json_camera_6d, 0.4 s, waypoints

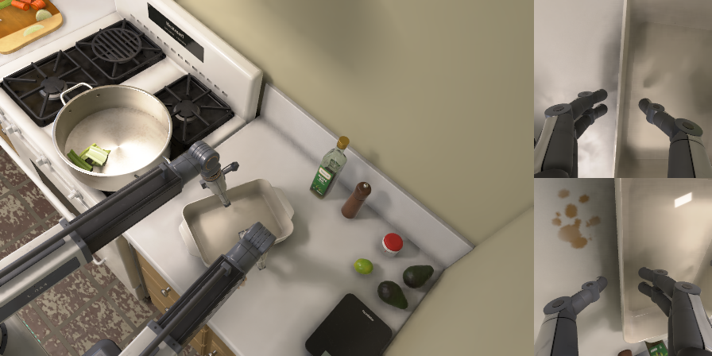R -44 215 1310, -10 27 96, -43 -88 20, 43, tips 0 -31 146, 12 29 147, -12 29 147. L -142 56 1395, 11 47 88, 48 75 -46, 43, tips 0 31 146, 12 -29 147, -12 -29 147. Camera 1272, 14 -52 -84
{"right": {"position": [-0.044, 0.215, 1.310], "rotation": [-0.895, 0.392, -0.210, -0.433, -0.878, 0.205], "gripper": 0.043, "thumb": [0.000, -0.031, 0.146], "index": [0.012, 0.029, 0.147], "middle": [-0.012, 0.029, 0.147]}, "left": {"position": [-0.142, 0.056, 1.395], "rotation": [0.870, -0.472, 0.144, 0.481, 0.747, -0.459], "gripper": 0.043, "thumb": [0.000, 0.031, 0.146], "index": [0.012, -0.029, 0.147], "middle": [-0.012, -0.029, 0.147]}}

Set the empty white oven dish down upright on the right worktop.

{"right": {"position": [-0.035, 0.187, 1.248], "rotation": [-0.896, 0.392, -0.211, -0.433, -0.878, 0.205], "gripper": 0.079, "thumb": [0.000, -0.049, 0.146], "index": [0.012, 0.047, 0.147], "middle": [-0.012, 0.048, 0.147]}, "left": {"position": [-0.141, 0.022, 1.336], "rotation": [0.870, -0.472, 0.145, 0.481, 0.747, -0.459], "gripper": 0.079, "thumb": [0.000, 0.049, 0.146], "index": [0.012, -0.047, 0.147], "middle": [-0.012, -0.047, 0.147]}}
